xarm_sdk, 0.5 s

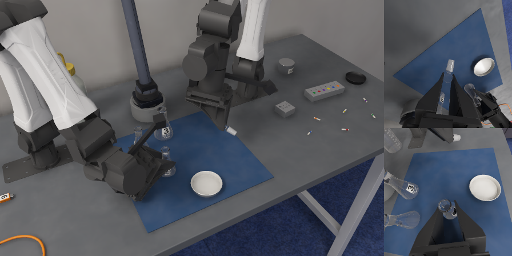R 236 -48 38, -15 71 -69, 97 22 1, 28. L 228 107 78, 6 -15 -99, 69 -71 15, 18. Camera 758 -254 623, -67 35 -66, 46 89 0
right.set_servo_cartesian([236.5, -47.6, 37.6, 179.1, -46.2, 103.6])
right.set_gripper_position(322)
left.set_servo_cartesian([227.6, 106.8, 78.2, 171.4, 3.3, 43.4])
left.set_gripper_position(208)

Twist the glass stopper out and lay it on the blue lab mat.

right.set_servo_cartesian([236.4, -47.6, 37.7, 179.1, -46.2, 103.6])
right.set_gripper_position(209)
left.set_servo_cartesian([225.4, 122.8, 33.8, 178.2, -12.7, 32.3])
left.set_gripper_position(95)
